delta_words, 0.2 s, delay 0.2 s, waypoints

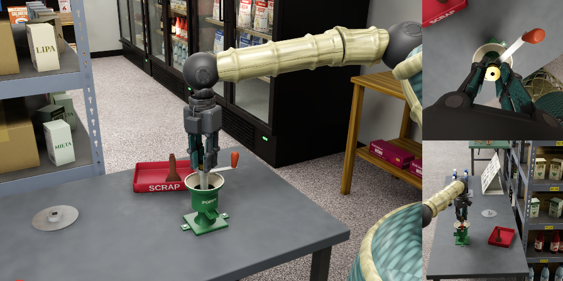R -24 477 945, 0 100 0, 85 0 -53, 25. Camera 664, 0 41 91, 100 1 0

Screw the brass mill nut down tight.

R up 1 near 1 cw 52 tipright 1 close 25
